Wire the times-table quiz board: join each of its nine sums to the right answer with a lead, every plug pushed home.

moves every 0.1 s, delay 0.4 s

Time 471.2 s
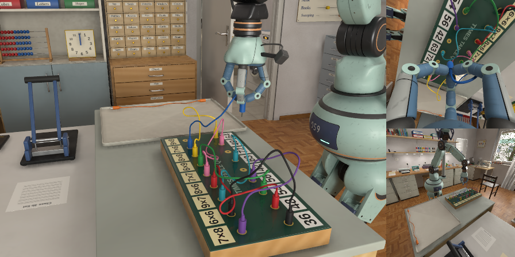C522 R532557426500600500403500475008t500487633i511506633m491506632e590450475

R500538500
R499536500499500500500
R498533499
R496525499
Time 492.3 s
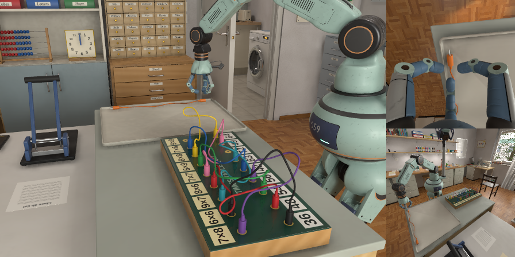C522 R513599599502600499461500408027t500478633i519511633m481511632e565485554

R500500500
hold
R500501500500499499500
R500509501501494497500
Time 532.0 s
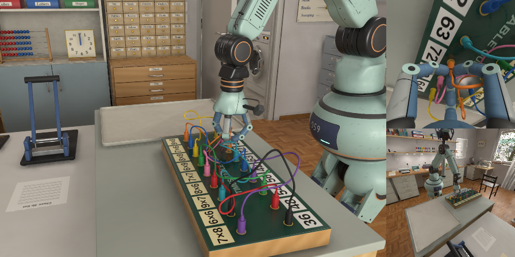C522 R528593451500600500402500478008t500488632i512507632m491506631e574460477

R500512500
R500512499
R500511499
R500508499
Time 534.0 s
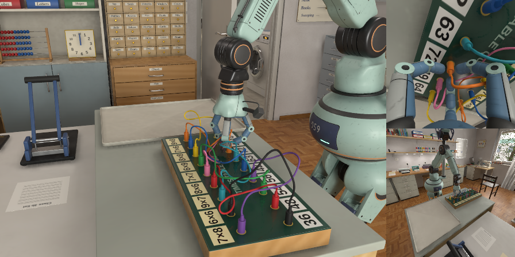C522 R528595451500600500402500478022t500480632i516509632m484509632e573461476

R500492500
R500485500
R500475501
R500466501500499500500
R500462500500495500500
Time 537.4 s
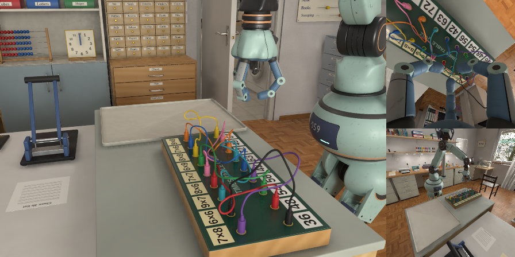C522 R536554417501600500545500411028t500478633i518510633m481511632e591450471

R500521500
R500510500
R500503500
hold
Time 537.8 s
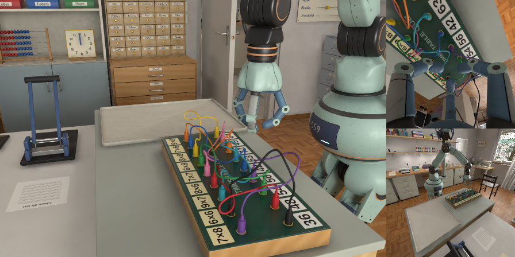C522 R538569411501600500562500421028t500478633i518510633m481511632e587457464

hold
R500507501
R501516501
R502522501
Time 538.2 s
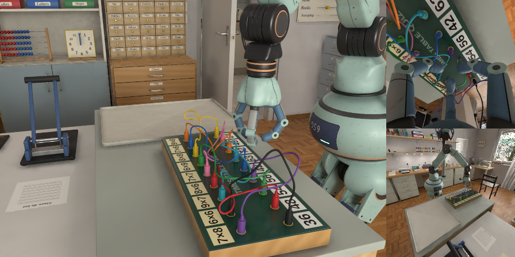C522 R538575411501600500561499421028t500478633i518510633m481511632e585459462

R502524501500500501500
R501521501
R500517501
R500515500
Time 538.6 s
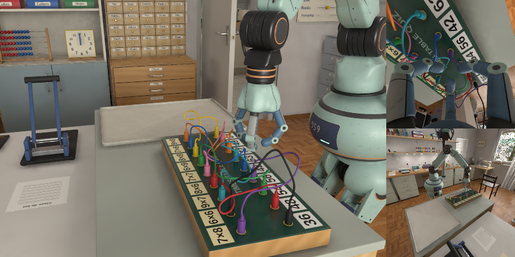C522 R539579411501600500561499421028t500478633i518510633m481511632e584460461

R500515500
R500514500
R500513500
R500508500
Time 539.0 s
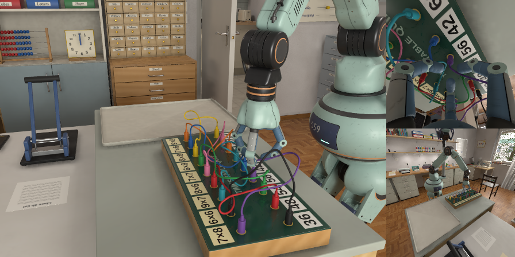C522 R539588412500600500561500421027t500478633i518510633m481511632e582464459

hold
hold
R500500501t500505500i496497500m504498500
R500501501
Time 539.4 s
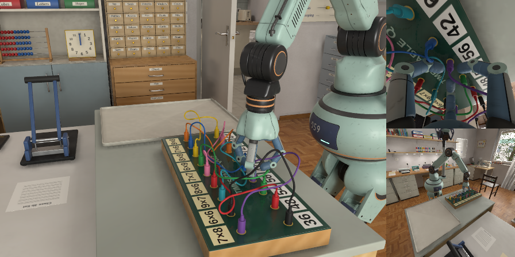C522 R539594411500600500561500421027t500478633i518510633m481511632e580467457

Ri495498500m504498500
Rt500504500i495498500m504497500
Ri495498500m504497500
Rt500504500i495497500m504497500
Rt500504500m504498500
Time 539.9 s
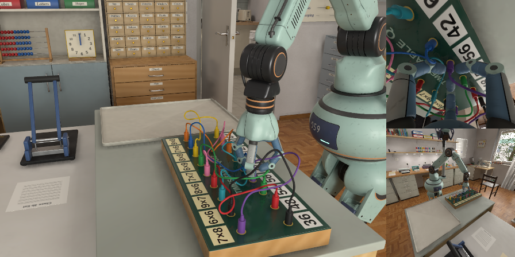C522 R539594412500600500561500421021t500482633i516509633m483510632e580468457

Rt500504500m504498500
R499500500t500502499i497498498m503499499
Rt500504497i493496495m505497497
Rt500505496i491494494m506497496
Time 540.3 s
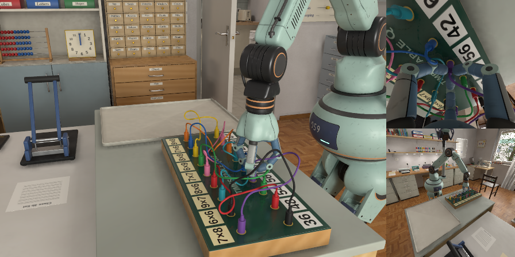C522 R539594412500600500561500421010t500486633i510506633m488507632e579468457

R500500500
hold
R500501500t500508495i489493491m508496494
R500504500i488493491m508495494
R500506500t500509494i487492490m509495493
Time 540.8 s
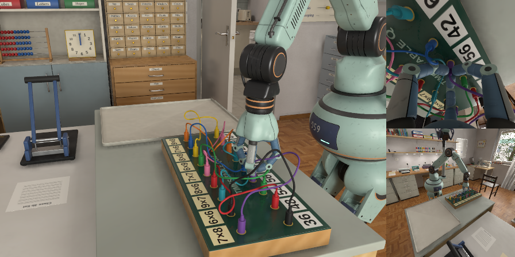C522 R539594412500600500561500421006t500488633i510506633m492505632e579468457

R500509499t500510493i486491489m510494492
R500511499t500511493i485490488m512493491
R499512499t500512492i483490486m513492490
R499513499t500514490i481489484m515491488
Rt500516489i479488482m517490486
R499510499t500517488i477487480m519489484
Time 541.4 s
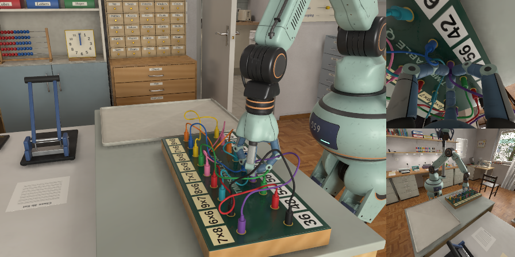C522 R539595412500600500561500421006t500488633i510506633m492505631e579468456

R499506499t500519486i476486477m520488482
R499503499
R499501499t500518486i476486477m520489482
R499500499t500517487i477487479m519489483
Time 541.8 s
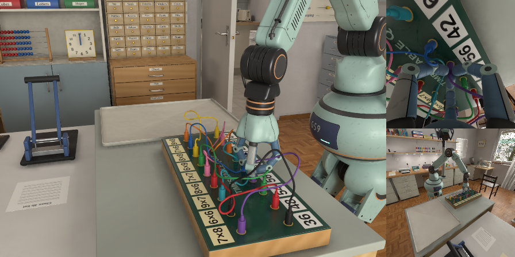C522 R539595412499600500561500421006t500487632i510506632m491505630e579468456

R499500499t500516488i478487481m518490485
Rt500515489i480488482m516491486
Rt500514490i481489484m514492488
Rt500512491i483490486m513493490
Rt500510492i485492488m511494491
R499500499t500503495i494497493m503499496
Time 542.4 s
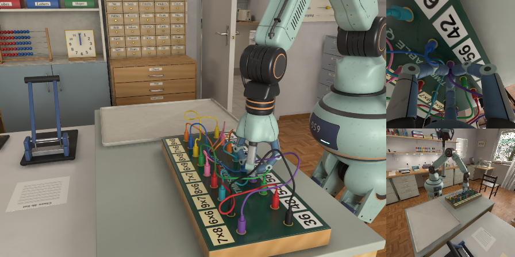C522 R539595412500600500561500421006t500488633i510506634m492505631e579468456

Rt500494499i505503498m493504500
Rt500491500i509505499m490506501
Rt500490501i510506500m488507502
Rt500492501i507504501m493504502
Rt500494500
Ri500500501
Rt500498500
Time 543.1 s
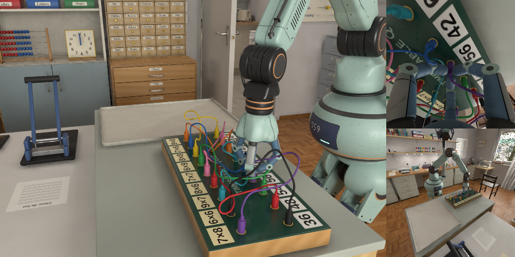C522 R539595412500600500561500421010t500486632i511506632m490506630e579468456

Ri499500500
R500495501t500501500
R501488501t500502500
R501478500t500502500
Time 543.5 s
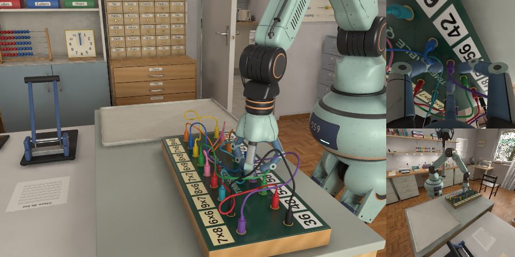C522 R539595412500600500561500421030t500475632i519511633m481511633e579468456

R500469500t500502500
R500464500t500502500
R500463500
R500467500501500500500
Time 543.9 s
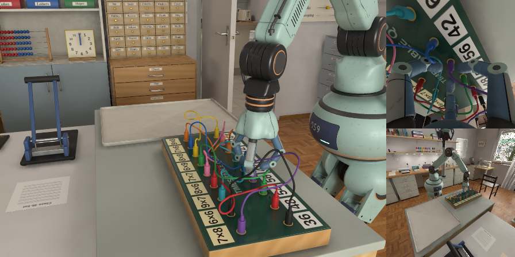C522 R539592412500600500561500421029t500476632i518511633m481511633e580466457

R500475500
R500484500
R500493500
hold
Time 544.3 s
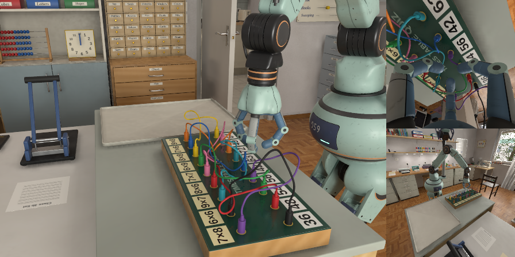C522 R539579412500600500561500421028t500478632i518511633m481511633e585459462

hold
hold
hold
hold
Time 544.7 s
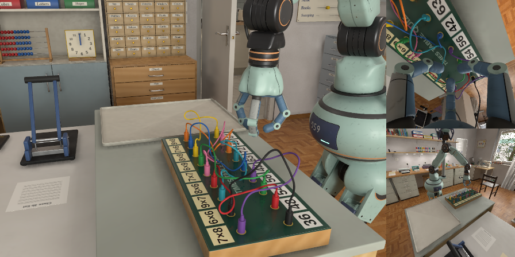C522 R539569412500600500561500421027t500478632i518511633m481511633e588456464

R500501499
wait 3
R502493501
R503484501
R504474501
R505467501
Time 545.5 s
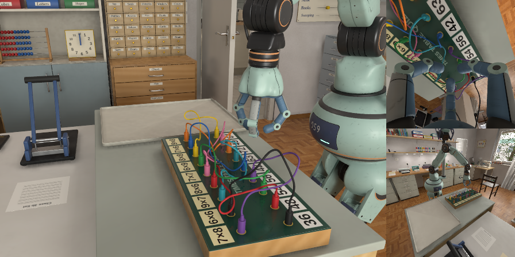C522 R539570412500600500561500421027t500478632i518511633m481511633e587456464

R507460502
R508456502
R507457502
R506463502
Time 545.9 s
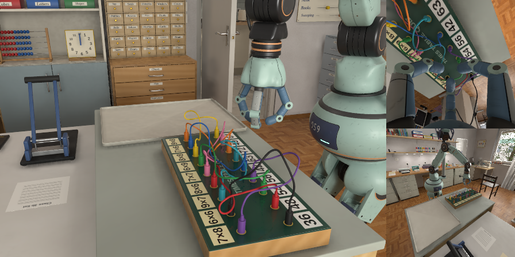C522 R540563412500600500561500421027t500478632i518511633m481511633e590453466

R504473501
R503481500499500500500
R501490500
hold
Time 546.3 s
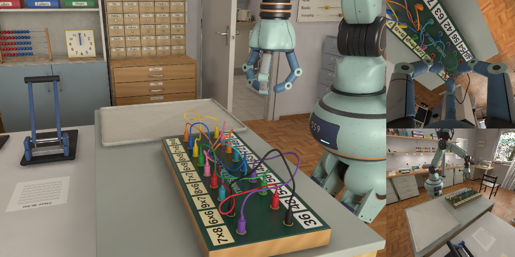C522 R543545413499600500561500421027t500478632i518511633m481511633e597447473

hold
hold
hold
hold
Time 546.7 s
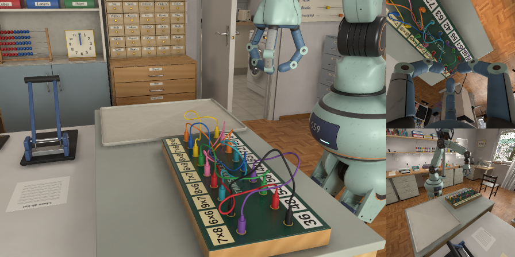C522 R544536413499600499561500421027t500478632i518511633m481511633e600445475

hold
hold
hold
hold
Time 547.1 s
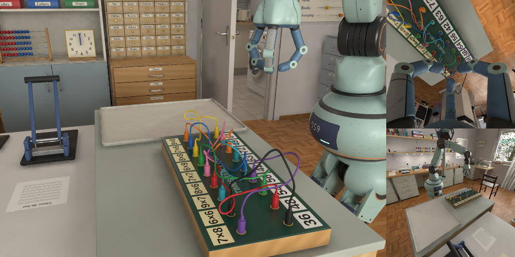C522 R544536413500600499561500421027t500478632i518511633m481511633e600445475

hold
hold
hold
hold
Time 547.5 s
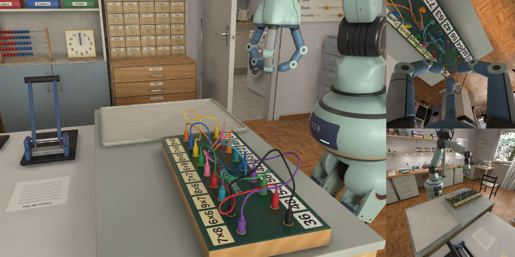C522 R544536413500600499561500421027t500478632i518511633m481511633e600445475

done
